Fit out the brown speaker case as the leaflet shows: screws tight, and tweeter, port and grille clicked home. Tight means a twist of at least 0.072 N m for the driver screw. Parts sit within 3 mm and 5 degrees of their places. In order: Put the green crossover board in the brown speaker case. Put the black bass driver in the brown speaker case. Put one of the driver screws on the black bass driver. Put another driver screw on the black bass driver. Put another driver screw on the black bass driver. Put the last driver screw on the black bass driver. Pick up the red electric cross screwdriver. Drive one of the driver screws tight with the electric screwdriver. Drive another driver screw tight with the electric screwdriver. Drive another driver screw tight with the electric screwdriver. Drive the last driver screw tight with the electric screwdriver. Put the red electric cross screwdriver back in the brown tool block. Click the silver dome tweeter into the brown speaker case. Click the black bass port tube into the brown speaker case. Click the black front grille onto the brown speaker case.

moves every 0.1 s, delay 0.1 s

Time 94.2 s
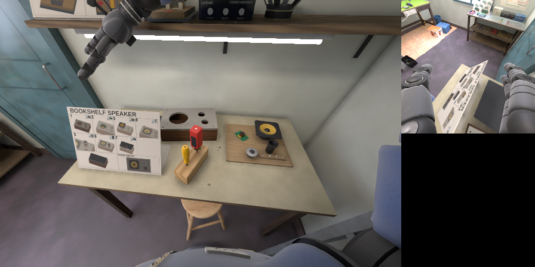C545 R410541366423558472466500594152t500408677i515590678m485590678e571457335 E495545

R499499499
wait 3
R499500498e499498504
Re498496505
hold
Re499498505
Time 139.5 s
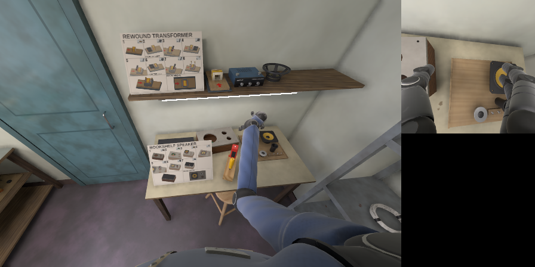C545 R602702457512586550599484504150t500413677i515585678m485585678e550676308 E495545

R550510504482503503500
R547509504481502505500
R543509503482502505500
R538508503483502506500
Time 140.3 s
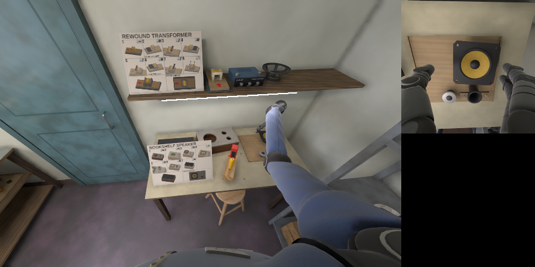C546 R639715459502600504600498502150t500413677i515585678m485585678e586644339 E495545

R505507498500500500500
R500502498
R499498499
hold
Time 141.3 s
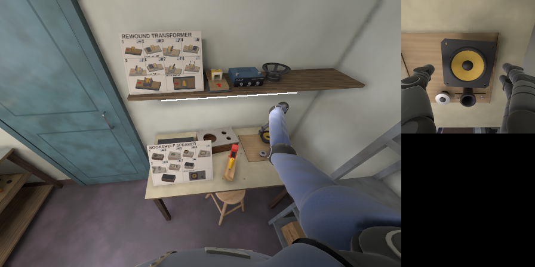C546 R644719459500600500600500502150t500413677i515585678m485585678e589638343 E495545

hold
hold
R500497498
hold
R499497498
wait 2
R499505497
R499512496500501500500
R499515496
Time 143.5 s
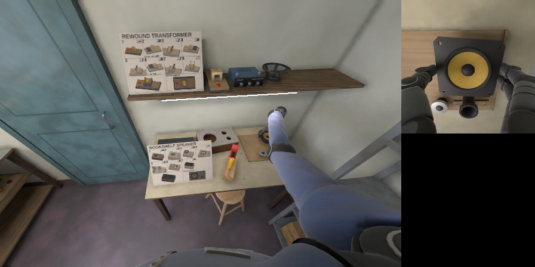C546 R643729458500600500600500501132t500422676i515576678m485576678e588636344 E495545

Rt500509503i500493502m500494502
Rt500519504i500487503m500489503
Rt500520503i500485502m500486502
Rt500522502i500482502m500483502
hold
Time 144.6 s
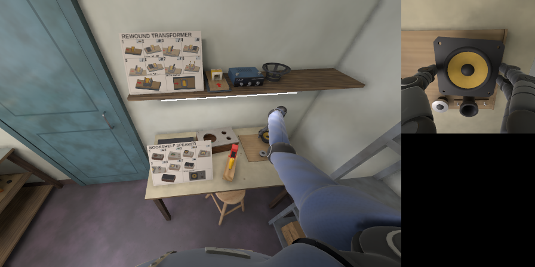C546 R643727458500600500600500501130t500422677i515575678m485575679e588637343 E495545

R488461496
R475462495
R462467494500499500500
R452476496499498500500
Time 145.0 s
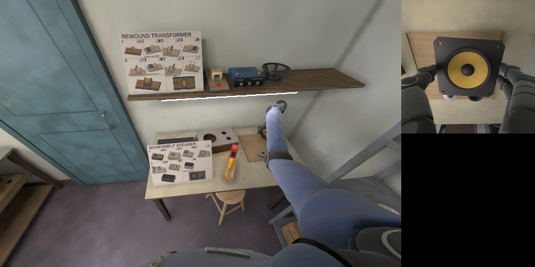C546 R635714457500600501600500501130t500422677i515575678m485575679e586644339 E495545

R448480500499498500500
R448482509499498501500
R452482517499498501500
R455481523500498501500
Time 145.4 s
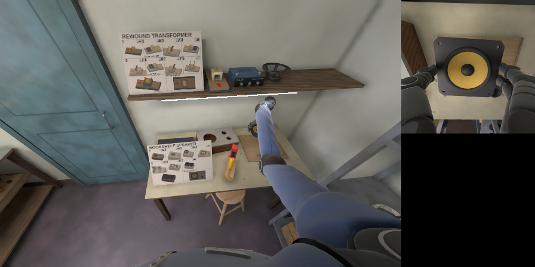C546 R614707459501600500600499505130t500422677i515575678m485575679e580649336 E495545

R454480524500497501500
R451483517500497500500
R447486507501497500500
R445491497501497500500
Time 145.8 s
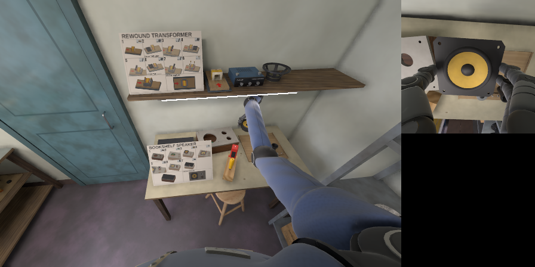C546 R593701468500600500600500509130t500422677i515575678m485575679e571643343 E495545

R445493490500497500500
R445495486500497500500
R446497484500497501500
R447498483500498501500
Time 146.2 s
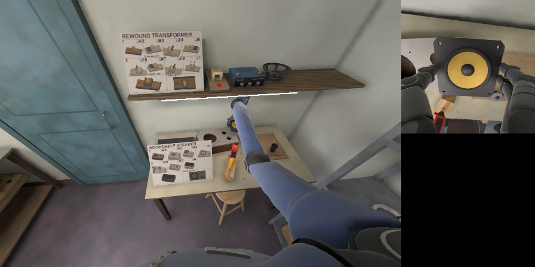C546 R570700464501600501599499514130t500422677i515575678m485575679e563649339 E495545

R447499482499498501500
R447499481499497501500
R447499480500497500500
R448499480500498500500
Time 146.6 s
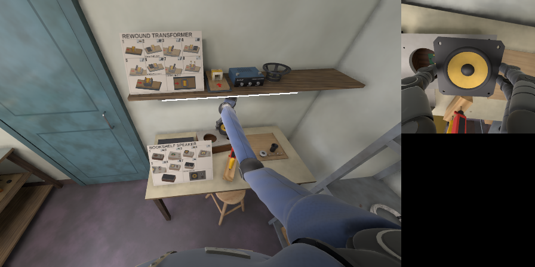C546 R547701457501600500598499517130t500422677i515575678m485575679e557655333 E495545

R448499480499498501500
R451499481499498501500
R456498483500498501500
R467498487
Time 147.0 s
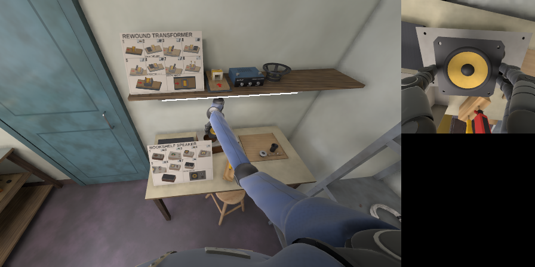C546 R525702449501600500598499520130t500422677i515575678m485575679e551660329 E495545

R478498492
R490497496
R497496498500499500500
R500496499
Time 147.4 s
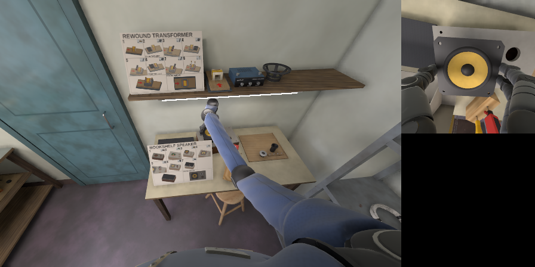C546 R517703447501600501598499521130t500422677i515575678m485575679e547661327 E495545

hold
hold
hold
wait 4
R500501500
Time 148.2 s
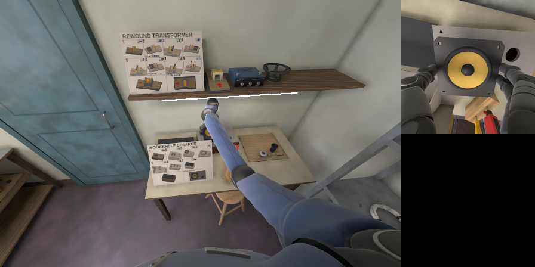C546 R517703447501600500598499522130t500422677i515575678m485575679e547661327 E495545

R500507501
R499511500
R499512499
R499512499
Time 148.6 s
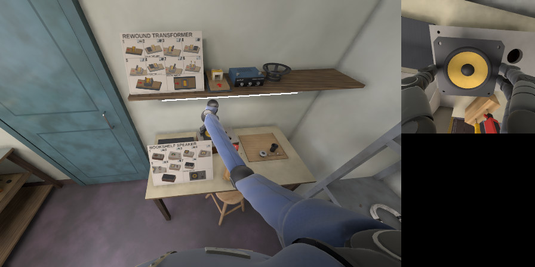C546 R518707447500600500598500522130t500422677i515575678m485575679e545661327 E495545

R499511499
R499509499500501500500
R500507499
R500504499
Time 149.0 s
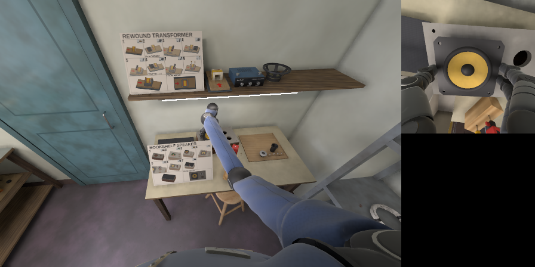C546 R517714447500600500598500521130t500422677i515575678m485575679e542662325 E495545

R499502498
R498499498
hold
hold
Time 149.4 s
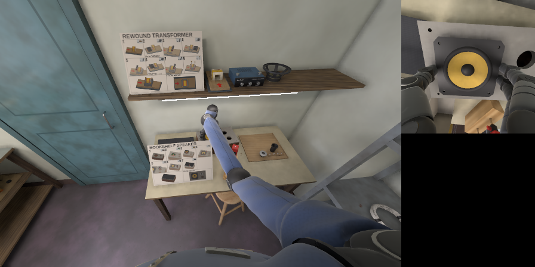C546 R517716447500600500598500521130t500422677i515575678m485575679e541663325 E495545

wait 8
R500497499
hold
hold
hold
R499497499500499500500
hold
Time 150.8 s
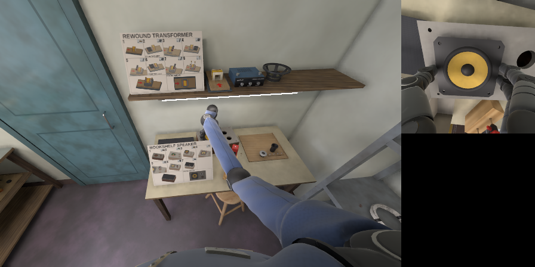C546 R518716447501600500598499521130t500422677i515575678m485575679e542663325 E495545

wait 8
R499496498
hold
hold
hold
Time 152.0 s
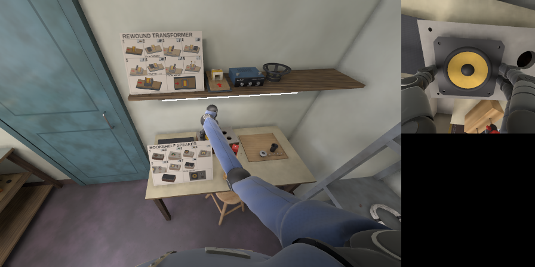C546 R517716447501600500598499522130t500422677i515575678m485575679e542663325 E495545

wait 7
R499499498t500510502i500490502m500492501
Rt500501500i500500501m500500501
R500498499t500498500i500502500m500501500
R500498499t500497500i500503500m500503500
Rt500495500i500504500m500504500
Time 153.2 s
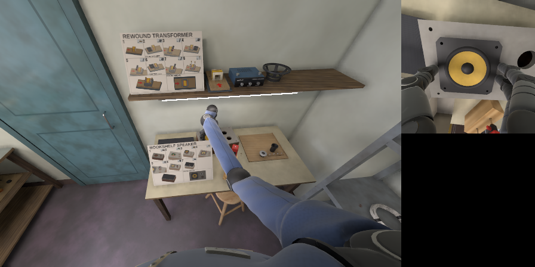C546 R517716447501600500598499522131t500422677i515575679m485575679e541663325 E495545

Rt500495500i500506500m500506500
hold
Rm500503499
hold
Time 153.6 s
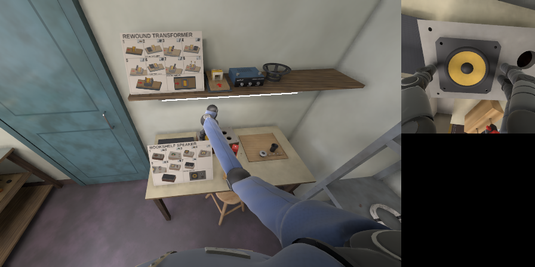C546 R517717447501600500598499522144t500416677i515582679m485582679e541663325 E495545

Rt500500499i500501499
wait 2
Rt500508500i500492500m500492500
Rt500513500i500487500m500488500
Ri500487500m500488500
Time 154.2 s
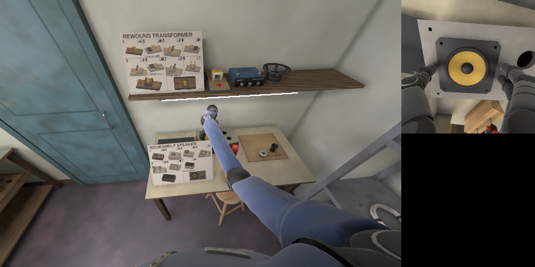C546 R517717447501600500598499522136t500420677i515579678m485578678e541663325 E495545

Rt500504500i500495500m500496500
Rt500495500
Rt500497501i500498500m500499500
R499500499t500500501i500496501m500496501
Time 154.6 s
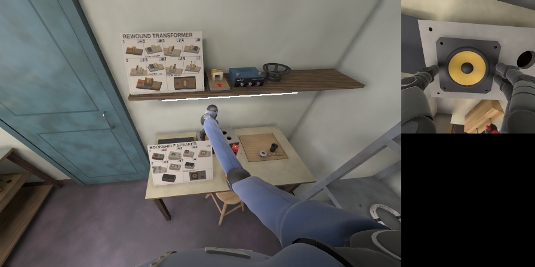C546 R518716447500600500598500522126t500423676i515571678m485572678e541663325 E495545

Rt500504501i500495501
Rm500495500
Ri500495500
hold
Rt500504500m500496500
Ri500496500
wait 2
Rt500505501i500499501
hold
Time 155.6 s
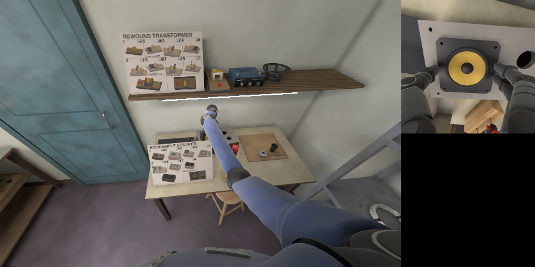C546 R517716448501600500598499522119t500425677i515567678m485568678e541663325 E495545

hold
R500500499
hold
R501500500
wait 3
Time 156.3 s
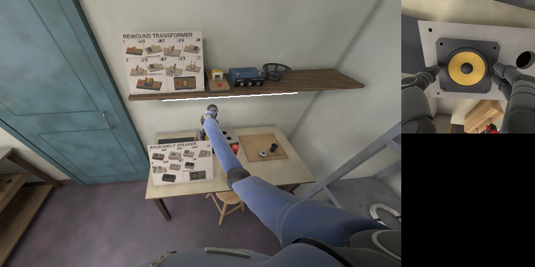C545 R518716448501600500598499522118t500426677i515566678m485566678e541662326 E495545

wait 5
R501501500
hold
R501500500
R501500500
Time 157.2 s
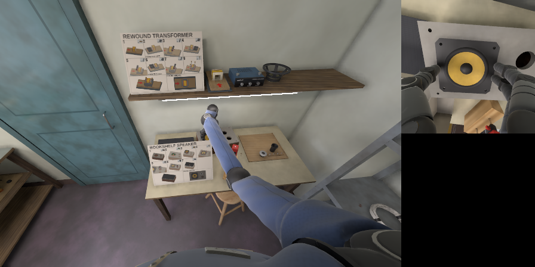C545 R518716448500600500598500522117t500426677i515566678m485566678e541662326 E495545

R501501500t500503500
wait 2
Rm500501500
hold
Ri500501500
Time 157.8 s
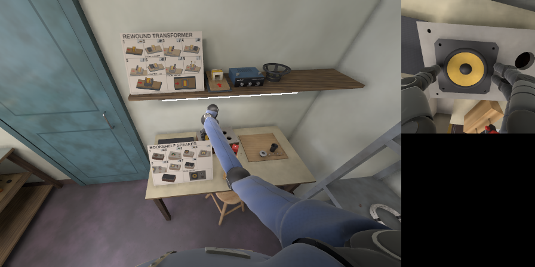C546 R518716448500600500598500522118t500427676i515567678m485567678e541662326 E495545

Rt500501500
hold
Ri500496500m500497500
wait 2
R499498499t500498501i500502501m500503501
R499497499t500493501i500512501m500512501
Rt500491501i500514500m500518500
Rt500489499i500516499m500515499
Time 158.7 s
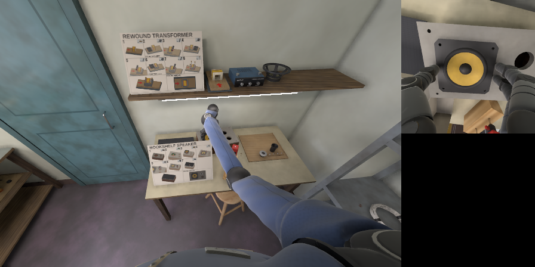C546 R518716448500600500598500522128t500422677i515572679m485573679e541662326 E495545

Rt500491499m500509499
Rt500496500
Rt500499500
hold
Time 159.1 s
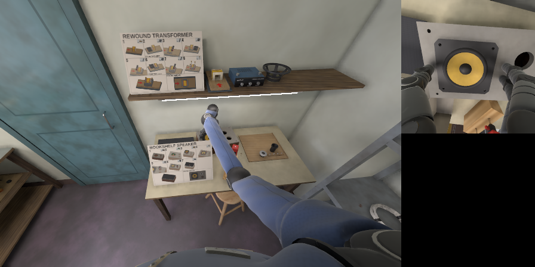C546 R518716448501600500598499522149t500413677i515585678m485585678e541662326 E495545

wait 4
R500498498
R501498497
R501500497
R501501497
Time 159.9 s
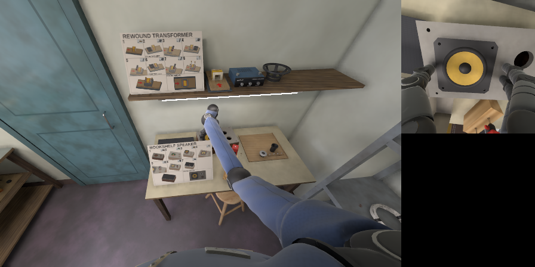C546 R519716448501600500598499522149t500414677i515585678m485585678e542662326 E495545

R500502498
R500502498
R499501498
hold
hold
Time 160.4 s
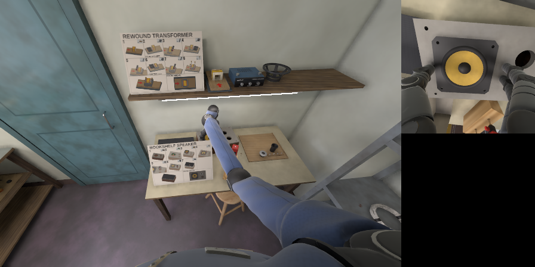C546 R519717448500600500598500522149t500413676i515585678m485585678e542663325 E495545

hold
Rm500500501
hold
Rm500499501
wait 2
R500501499i500499500
R501501500
R502501501t500501501
R502501501m500499500
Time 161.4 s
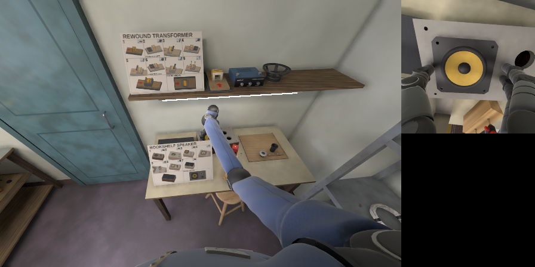C545 R519717448501600500598499522150t500413676i515584678m485585678e542663326 E495545

R502501500
R502501500t500503501
Ri500501500
Rt500504501
hold
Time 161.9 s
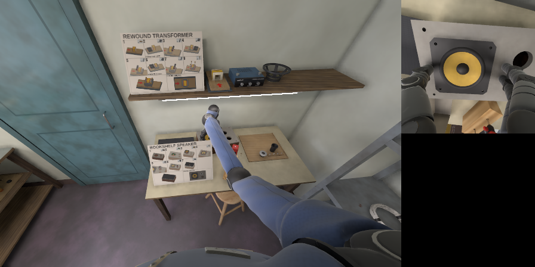C545 R520717449501600500598499522151t500411676i515585678m485585678e542662326 E495545

Rt500505502
Rt500506502
Ri500500501
hold
Rt500507502
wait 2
R501501499
Ri500499500m500500499
R502501499t500507502
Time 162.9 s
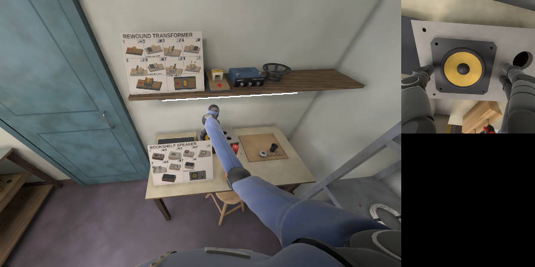C545 R520717449501600500598499522150t500413676i515586679m485585678e542662326 E495545

R502501500i500499499m500501500
R502501500
hold
hold
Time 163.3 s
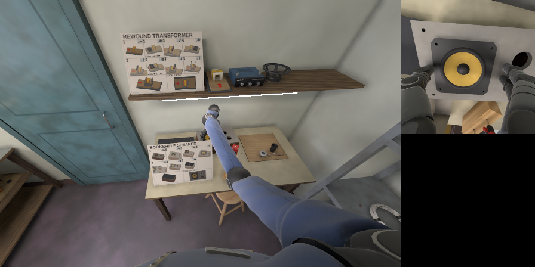C545 R521717449500600500598500522150t500413676i515585678m485586678e542662326 E495545

Rm500499500
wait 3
Rm500499501
Ri500500501
Rt500508503
Ri500500501m500498501
Rt500508502
R501500500t500508502
R500499501
R497498502
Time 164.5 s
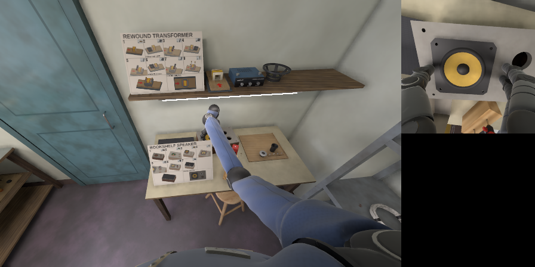C545 R521717449500600500598500522149t500414677i515585679m485585678e542662326 E495545

R492498504m500499500
R489499505
R488499504t500503501
R491500502i500500499m500501499
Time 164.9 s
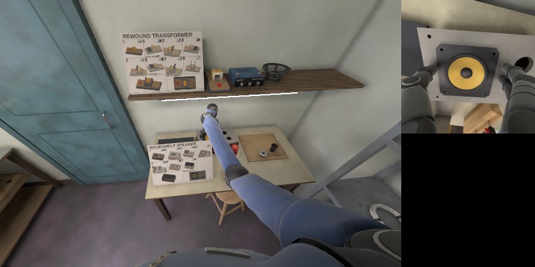C546 R517717451500600500598500522142t500419678i515585679m485584679e539660328 E495545

R494501501t500498500
R497502501501500499500t500497500
Rt500496499m500501500
R499501499t500496499
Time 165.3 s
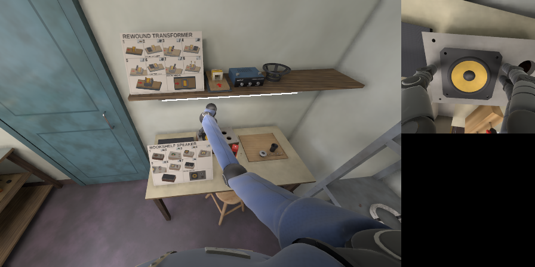C546 R515717452500600500597501522145t500417678i515585678m485585678e537659329 E495545

hold
Rt500497499
hold
Rt500498499
hold
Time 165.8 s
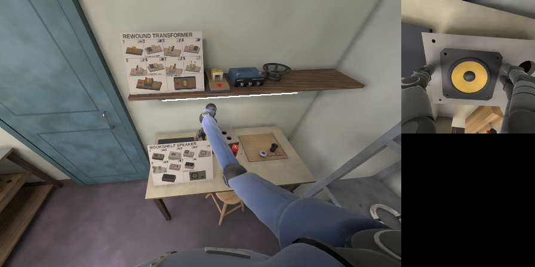C546 R515717452500600500598500522149t500413677i515585678m485586678e537659329 E495545

Rm500499500
Rm500499501
hold
Rm500499501
R498500498
hold
Rm500498500
hold
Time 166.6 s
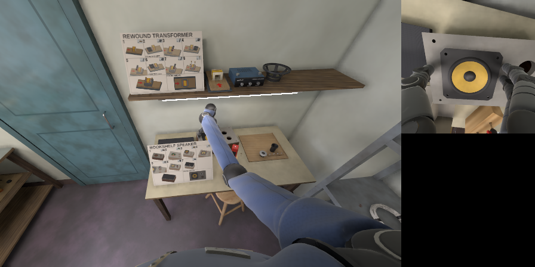C546 R515717452501600500598499522150t500413676i515585678m485585678e537659329 E495545

hold
hold
Rt500501500
hold
hold
R498500498
Rt500501501
R498499498m500498501
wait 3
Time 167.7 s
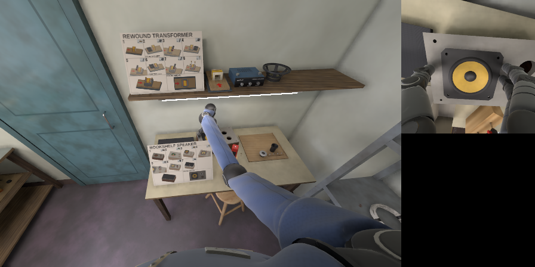C546 R515717452500600500598500522148t500414677i515585678m485585678e537659329 E495545

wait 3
R498500498t500499499
hold
R498500498
Rt500499500m500498500
hold
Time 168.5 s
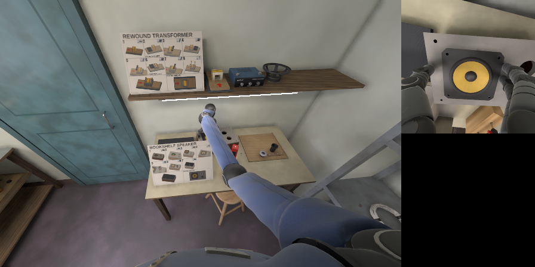C546 R514717452501600500598499522149t500413676i515585678m485585678e537659329 E495545

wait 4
R498500498
R497500498t500501501
Ri500500501
Ri500499501
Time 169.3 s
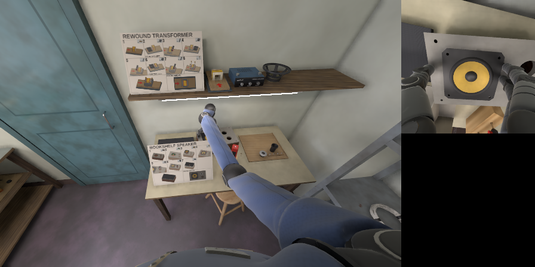C546 R514717452500600500598499522150t500413677i515586677m485585678e536659329 E495545

Rm500498501
hold
hold
Ri500498501
hold
Rt500500499i500497501
Rm500497501
hold
Rm500497502
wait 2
R498500498i500497500
hold
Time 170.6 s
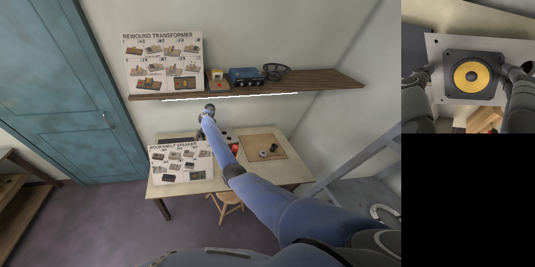C546 R514717452501600500598499522150t500414676i515586678m485586679e537659329 E495545

Ri500496501m500496501
Rt500500501
hold
hold
Rm500496500
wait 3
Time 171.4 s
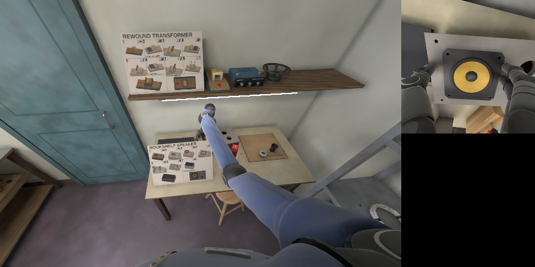C546 R514717452501600500598499522149t500413677i515585678m485585678e536659329 E495545

R497500498
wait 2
Rt500500499
Rm500497502
hold
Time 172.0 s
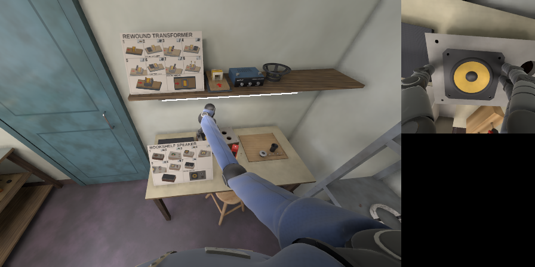C546 R513717452501600500598499522149t500414677i515585678m485585677e536659329 E495545

Rm500497502
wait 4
Rt500499501i500497502
hold
hold
Rm500496501
Rt500501500
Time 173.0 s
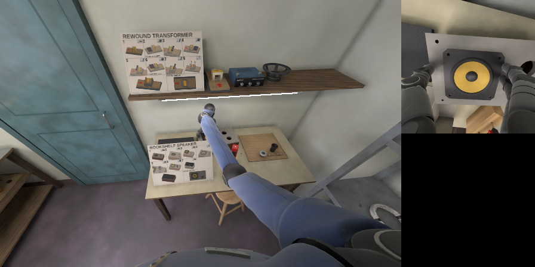C546 R513717452501600500598499522150t500413677i515585679m485585678e536659329 E495545

hold
hold
R497501498
Ri500496500
Rt500501500m500496501
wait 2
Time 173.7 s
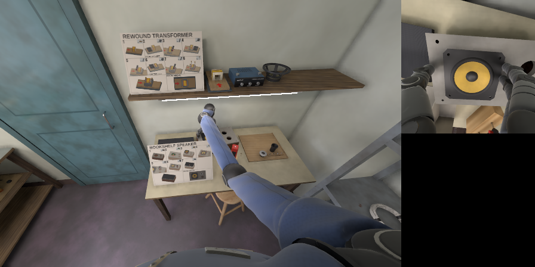C546 R513717452501600500598499522149t500413677i515585678m485585678e536659329 E495545

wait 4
R501497499t500509500i500498500m500498500
R504494500t500512500m500499500
R504488500t500511500i500499500
R502483499t500507500i500501500m500501500
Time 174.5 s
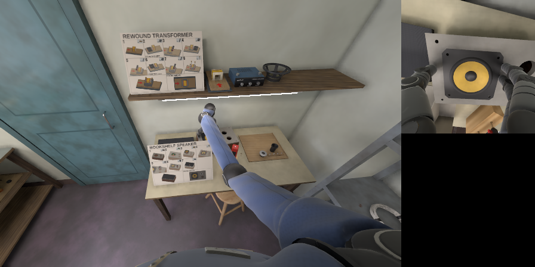C546 R514716452501600500598499522140t500421677i515583678m485584678e537659329 E495545

R504484498t500505500m500501500
R510488498501499500500t500504500
R518491498503498500500t500504500
R525492498506498501500t500503500
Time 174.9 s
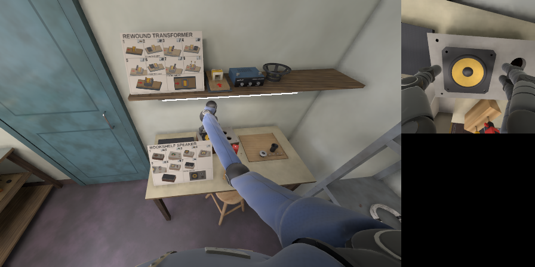C546 R517711452501600501597499523133t500429677i515584678m485585678e541659329 E495545

R531494497510498501500t500503500
R533495496512498500500
R534496495513498499500t500502500
R535496496513497498500
